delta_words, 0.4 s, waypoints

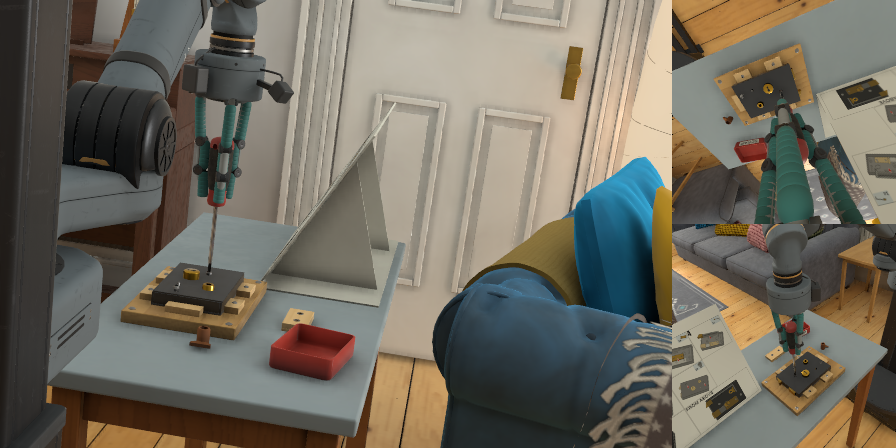R -129 361 1573, 0 100 -1, -27 0 96, 28. Camera 529, 3 24 97, 99 -12 0

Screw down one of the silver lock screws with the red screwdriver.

R right 1 down 5 cw 24 close 28
